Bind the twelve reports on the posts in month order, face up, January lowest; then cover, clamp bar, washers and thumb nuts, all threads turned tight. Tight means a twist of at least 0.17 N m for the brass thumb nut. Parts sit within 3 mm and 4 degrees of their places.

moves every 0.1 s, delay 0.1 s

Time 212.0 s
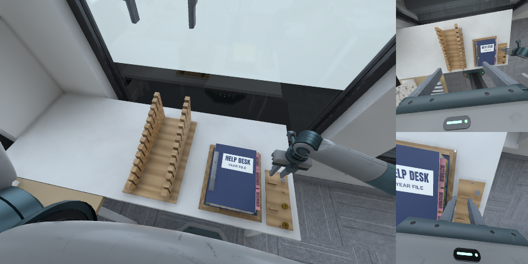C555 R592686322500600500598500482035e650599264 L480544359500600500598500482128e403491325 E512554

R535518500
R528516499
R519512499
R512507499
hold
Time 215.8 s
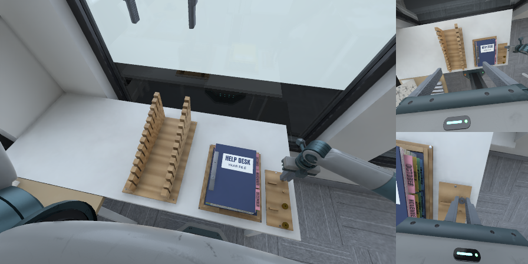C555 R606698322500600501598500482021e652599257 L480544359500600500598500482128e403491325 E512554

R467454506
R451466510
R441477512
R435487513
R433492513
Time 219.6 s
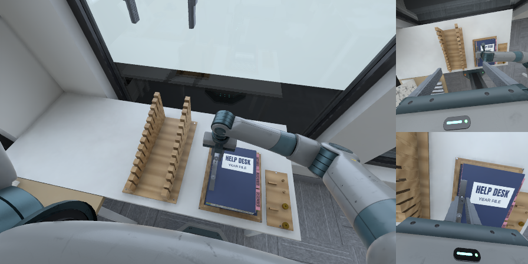C555 R523683339500600500598500482021e599614302 L480544358500600500598500482128e403491325 E512554

R501511498
R500504499
hold
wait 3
R501500499
R500501499
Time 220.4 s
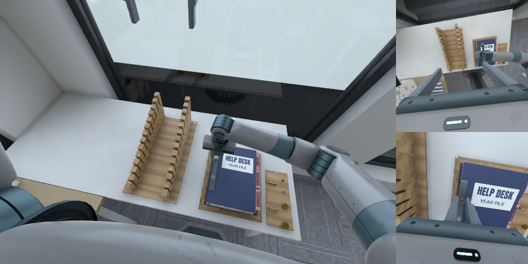C555 R522686338500600500598500482021e599616301 L480544358500600500598500482128e403491325 E512554

R501504499
R500505499
hold
hold
R501500499
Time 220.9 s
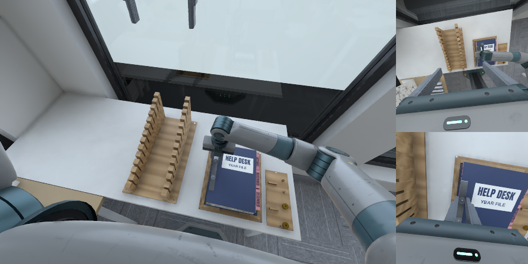C555 R522687339500600500598500482021e599616301 L480544358500600500598500482128e403491325 E512554

hold
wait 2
R500503499
R500506499
R500506499
R500503499500500500511
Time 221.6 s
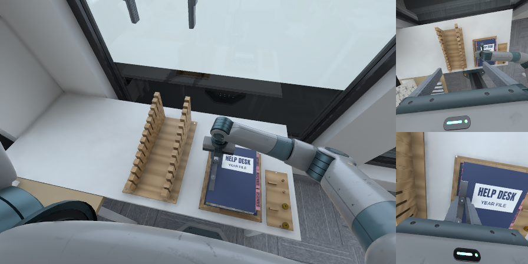C555 R523689339500600500598500482021e599617301 L480544358500600500598500482128e403491325 E512554

hold
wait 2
R501498499
R501492499
R503486497
R514481490
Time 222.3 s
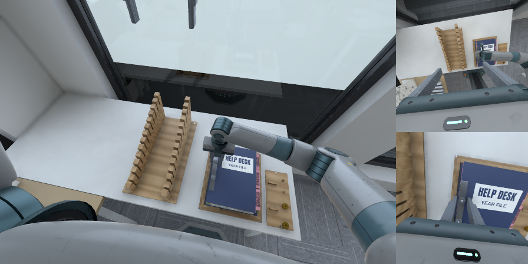C555 R523688338500600500598500482032e599616301 L480544358500600500598500482128e403491325 E512554

R528482482500500500503
R543487473
R552493468
R557498464
R558500464
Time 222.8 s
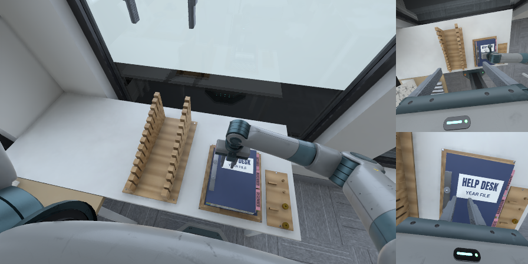C555 R540683328500600501598500482035e617613292 L480544358500600500598500482128e403491325 E512554

R557501463
R557501464499500500503e549489456
R557500463
R556500464
R555501464
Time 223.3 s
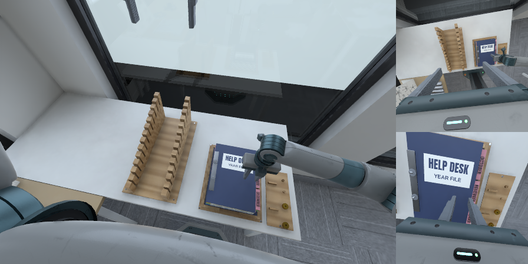C555 R562683315500600500598500482038e635609277 L480544358500600500598500482128e403491325 E512554

R553502465
R551504467
R548506470
R543510472
R539513475
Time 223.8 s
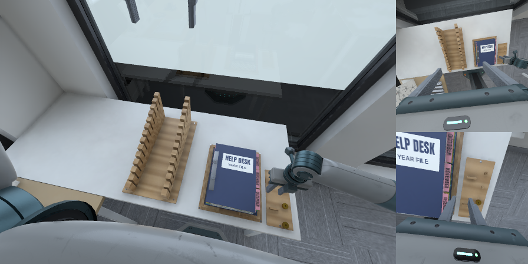C555 R585685302500600500598500482038e652600257 L480544359500600500598500482128e403491325 E512554

R535517477
R531519480
R524518484
R516514489
R509508493
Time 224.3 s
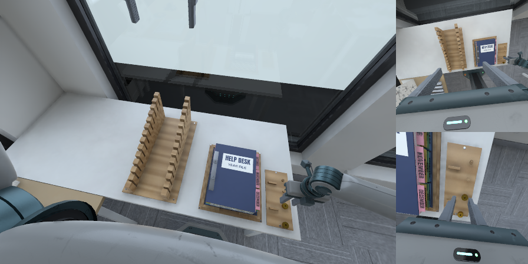C555 R599693293499600500598500482038e659593242 L480544359500600500598500482128e403491325 E512554

R504504496
hold
R500500499
R500499499
hold
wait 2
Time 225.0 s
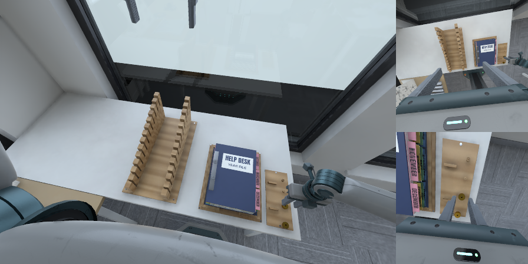C555 R600694292500600500598500482038e659593241 L480544359500600500598500482128e403491325 E512554

hold
hold
R498499500
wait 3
R499502499
R499506499
R499512499
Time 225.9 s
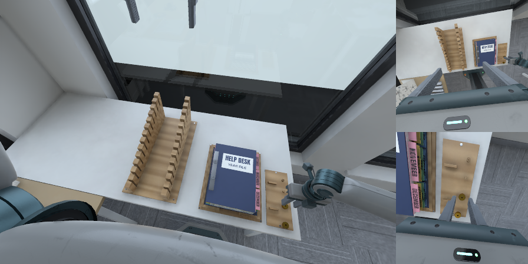C555 R600695292500600500598500482038e659593242 L480544359500600500598500482128e403491325 E512554

R499516499
R499519499
R498519499501499499500
R499516499
R499511499
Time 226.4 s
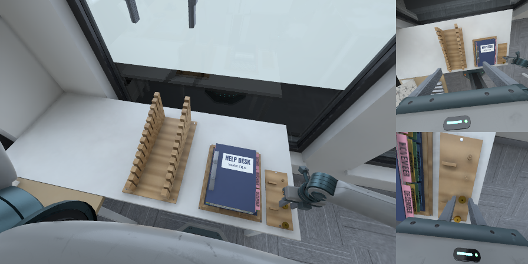C555 R600703292500600500598500482038e657597242 L480544359500600500598500482128e403491325 E512554

R500506499
hold
R499500499
R499499499500500500462
hold
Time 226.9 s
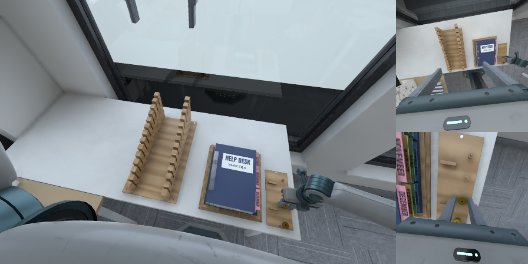C555 R600705292500600500598500482038e657598242 L480544359500600500598500482128e403491325 E512554

hold
R499499500
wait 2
R499490499500499500500
R499479499500497500500
R499464499500494500500
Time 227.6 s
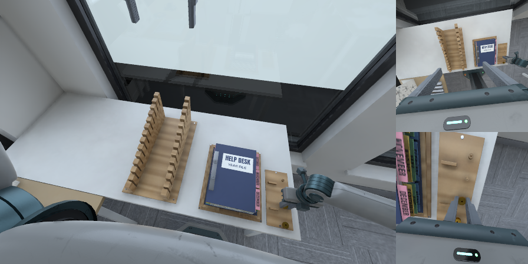C555 R600703292500600500599500483023e657598242 L480544359500600500598500482128e403491325 E512554

R499454500500491500500
R494448502500489500500
R486448504499486500500
R472455508499483500500
R459465514499480500500
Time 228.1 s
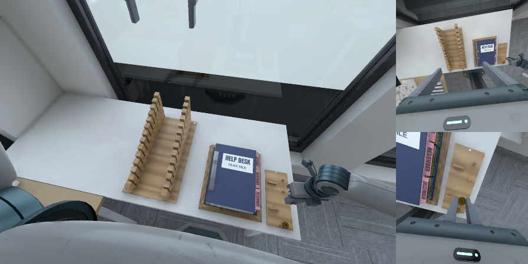C555 R597684293500600501600500498023e660590243 L480544359500600500598500482128e403491325 E512554

R447477518500479500500
R441486520500478500500
R438492520500479500500
R437494520500479500500
R437495521500479500500
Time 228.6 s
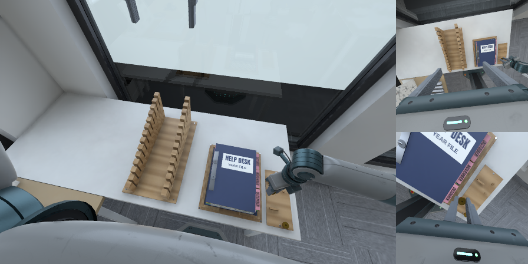C555 R574676301500600500596500529023e652597261 L480544359500600500598500482128e403491325 E512554

R438495520500479500500
R438495521500479500500
R438494521500479501500
R438495520500478501500
R438494520501478501500
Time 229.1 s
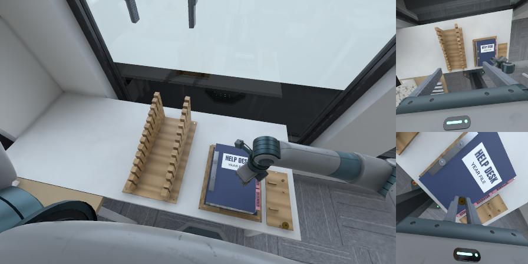C555 R545674310500600500580500561023e627606290 L480544358500600500598500482128e403491325 E512554

R438495520501479500500
R440495520501480500500
R450495516500483500500
R463496512500487501500
R478497506500492501500
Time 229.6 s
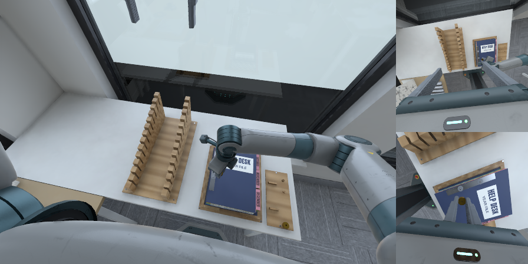C555 R523672317501600500561500579023e608606304 L480544358500600500598500482128e404491324 E512554

R488498503
hold
hold
hold
hold
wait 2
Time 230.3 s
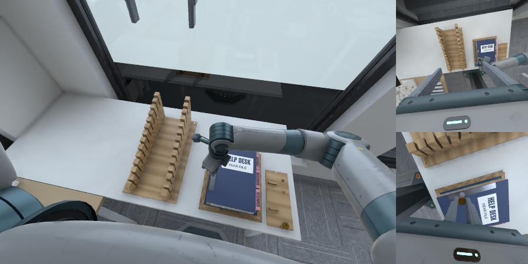C555 R518672319500600500557500582023e603605307 L480544358500600500598500482128e403491325 E512554

R502500499
hold
hold
R501499499
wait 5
R500505499
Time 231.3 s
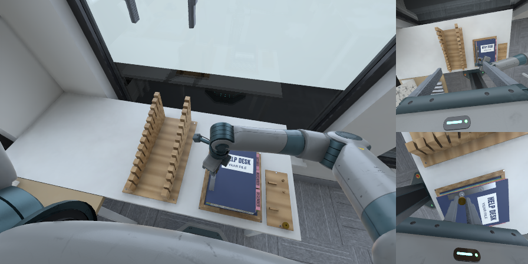C555 R519672319500600500557500582023e603605307 L480544358500600500598500482128e403491325 E512554

R500512498
R500521498
R501527498
R501527498
R501522498
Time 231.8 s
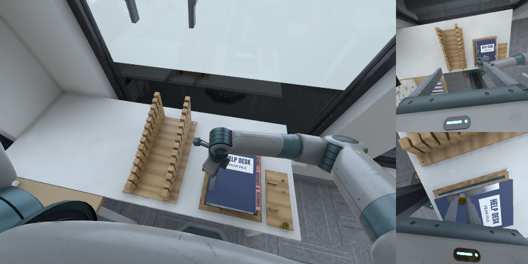C555 R519680319500600500557500582023e603608306 L480544358500600500598500482128e403491325 E512554

R500512499e499508494
hold
hold
hold
R501500499
R501501499
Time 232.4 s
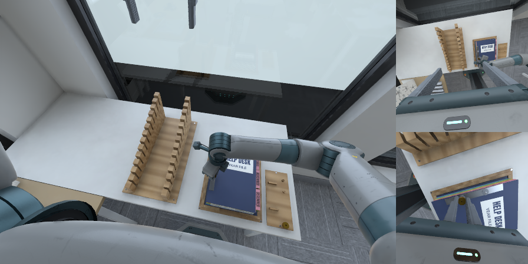C555 R519684319500600500557500582023e602611303 L480544358500600500598500482128e403491325 E512554

R501504499
R500505499
hold
hold
hold
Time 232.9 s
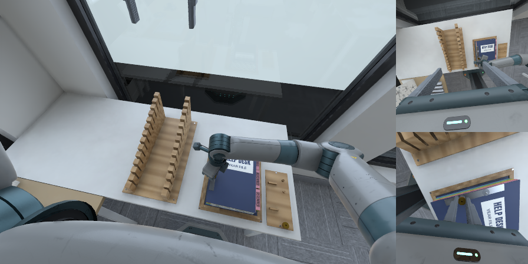C555 R519686319500600500557500582023e602612303 L480544358500600500598500482128e403491325 E512554

R501503499
R501506499
R501506499
R500503499500503500500
R501501499500521500500
R501501499500542500500
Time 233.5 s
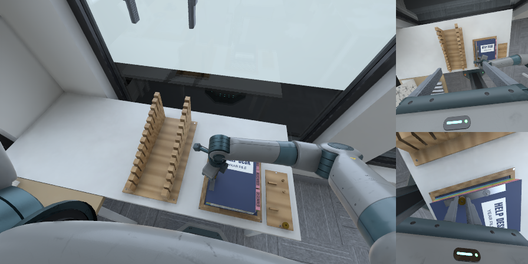C555 R519688319500600500559500581023e602613303 L480544358500600500598500482128e403491325 E512554

R501501499500558500500
R501501499500564500500e493531475
R501501499500566500500
R501501499500566500500
R500501499500566500500
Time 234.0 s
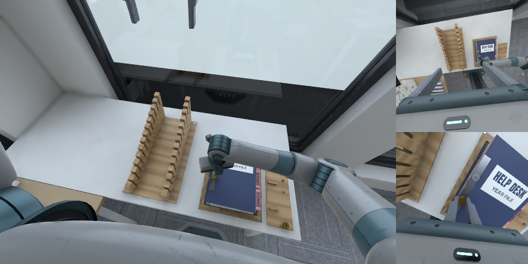C555 R519688319500600500600500500023e599625292 L480544358500600500598500482128e403491325 E512554

R500501498500566500500
R500501498500566500500e482530471
R500501498500566499500
R500501498500566499500
R500501498500566500500
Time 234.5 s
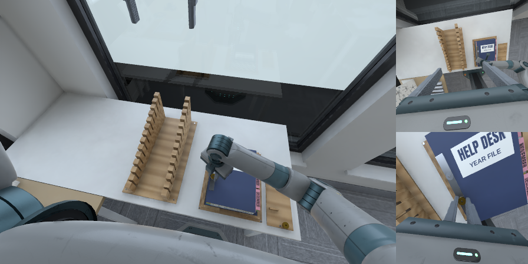C555 R519688319500600500564500423023e594635283 L480544359500600500598500482128e403491325 E512554

R500500498500566500500
R500500498500566500500e469526468
R500500498500567500500
R500500498500567500500e467520471
R500500498500566500500e478512482
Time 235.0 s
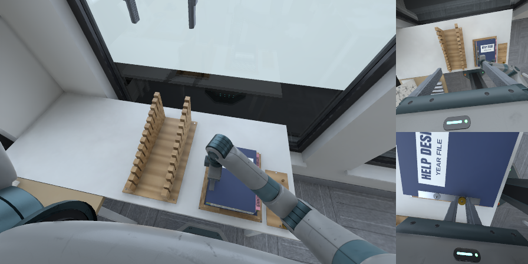C555 R519688319500600500472500404023e583646270 L480544359500600500598500482128e403491325 E512554

R500500498500566500500e489505492
R500500499500566500500e496502498
R500500499500566500500e498501499
R500500499500566500500e499500499
R500500499500566500500e500500500
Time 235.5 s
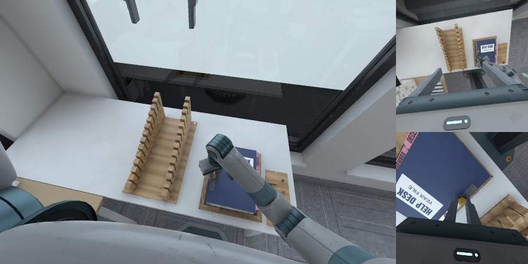C555 R519688319500600500402500479023e577649264 L480544359500600500598500482128e404491325 E512554

R500500499500566500500e500500500
R500500499500566500500e500501500
R500500499500566500500e499501499
R501500499500565500500e499500499
R501500499500565500500e500500500
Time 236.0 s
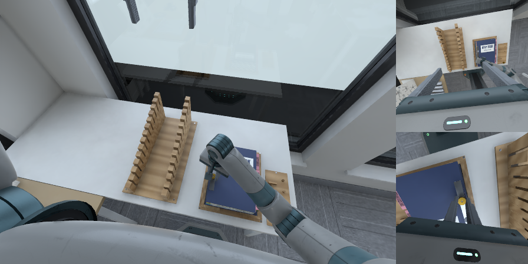C555 R519688319500600500422500562023e577650264 L480544359500600500598500482128e404491325 E512554

R501500499500565500500e500500500
R501500499500566499500e500500501
R501500499500564499500e500500501
R501500499500555499500e500499501
R501500499500542500500e500499501
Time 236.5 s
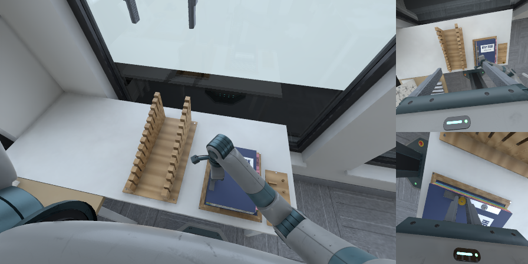C555 R519688319500600500507500600023e577650264 L480544359500600500598500482128e404491325 E512554

R501500498500525500500
R501500498500512500500
hold
hold
hold
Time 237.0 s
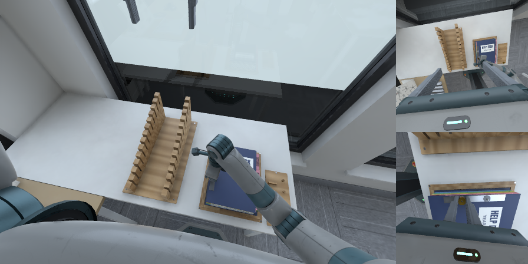C555 R519688319500600500536500593022e577650263 L480545359500600500598500482128e404491325 E512554

R501500498500500500511
hold
hold
hold
R500499500500488500500
R500499500500467500500e521488520
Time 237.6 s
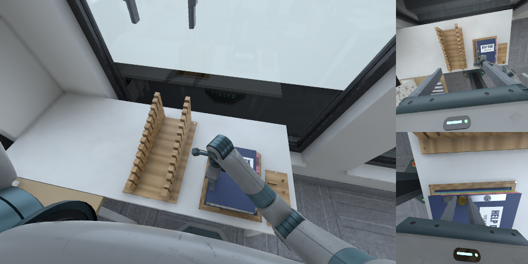C555 R519688319500600500537500593033e576650263 L480545359500600500598500482128e403491325 E512554

R500499500500448500500
R501499500500437500500e547466547
R501499499500435501500e549457553
R503499499500435501500
R502499498499435501500e530463539
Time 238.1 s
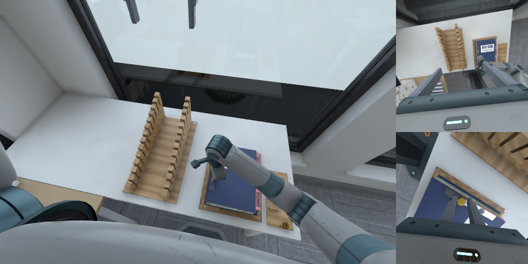C555 R519688319500600501459499591033e593637281 L480545359500600500598500482128e403491325 E512554

R500499498499434501500
R500499498499434500500
R500499498499435500500
R501499499499435500500e511468528
R501499499499435500500
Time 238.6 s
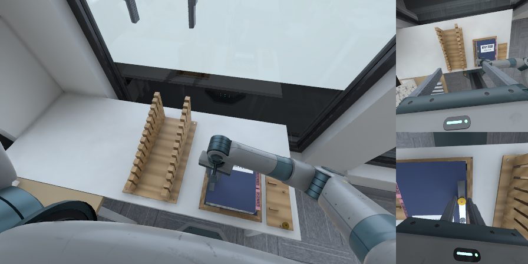C555 R519688319500600500404500527033e599626291 L480544358500600500598500482128e403491325 E512554

R501499499499436500500
R501499499499437500500
R501498499500437501500e504477517
R501498499500436501500
R500499498500435500500
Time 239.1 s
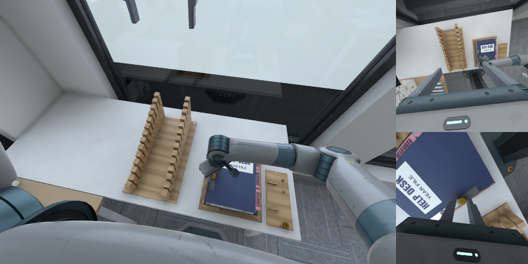C555 R519688319500600500423500436033e601614301 L480545358500600500598500482128e403491325 E512554

R500499499500435500500
R500499499500435500500
R501499500499435500500
R500499499500435500500
R500499499500435500500
